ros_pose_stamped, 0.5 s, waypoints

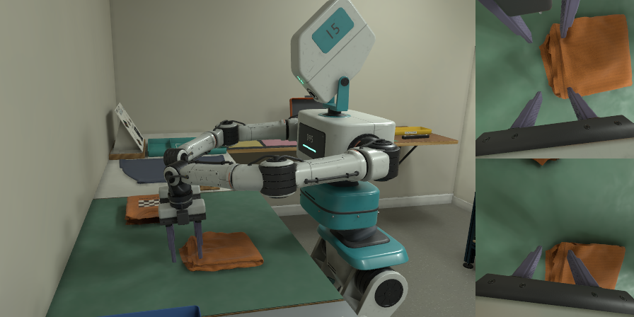R 544 -64 846, -8 5 -100, -99 6 8, 66. L 552 79 846, -8 -5 -100, -100 5 8, 66. Base. Camera 654 1150 1416, -22 -94 -25, -97 23 1
right_pose: {position: {x: 0.5442, y: -0.0643, z: 0.8461}, orientation: {x: 0.685, y: -0.727, z: -0.047, w: 0.012}}
right_gripper: {position: 0.0658}
left_pose: {position: {x: 0.5519, y: 0.0787, z: 0.8457}, orientation: {x: 0.689, y: -0.723, z: -0.009, w: 0.045}}
left_gripper: {position: 0.0656}
base: {forward: 0.0000, left: 0.0000, turn_left: 0.000}

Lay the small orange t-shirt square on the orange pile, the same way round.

right_pose: {position: {x: 0.5405, y: -0.0641, z: 0.8371}, orientation: {x: 0.686, y: -0.726, z: -0.045, w: 0.008}}
left_pose: {position: {x: 0.5442, y: 0.0801, z: 0.8383}, orientation: {x: 0.686, y: -0.726, z: -0.010, w: 0.046}}
base: {forward: 0.0001, left: 0.0000, turn_left: 0.000}
